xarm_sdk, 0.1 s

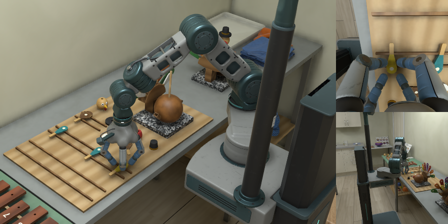R 382 222 44, 0 -1 -100, 71 -70 0, 36, tips 0 -27 157, 28 0 157, 0 28 157, -28 0 157. Base. Camera -515 1151 1114, 51 -66 -56, -76 -64 6
arm.set_servo_cartesian([381.9, 222.2, 43.6, 179.9, 0.4, 45.3])
arm.set_gripper_position(192)
arm.move_thumb(0.0, -27.0, 157.5)
arm.move_index(28.2, 0.0, 157.4)
arm.move_middle(0.0, 28.3, 157.3)
arm.move_ring(-28.1, 0.0, 157.5)
base.move(0.0, 0.0, 0.0)

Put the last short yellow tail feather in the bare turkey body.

arm.set_servo_cartesian([381.8, 221.8, 36.8, 180.1, -0.2, 45.3])
arm.set_gripper_position(151)
arm.move_thumb(0.0, -22.1, 157.5)
arm.move_index(23.2, 0.0, 157.4)
arm.move_middle(0.0, 23.7, 157.3)
arm.move_ring(-23.1, 0.0, 157.5)
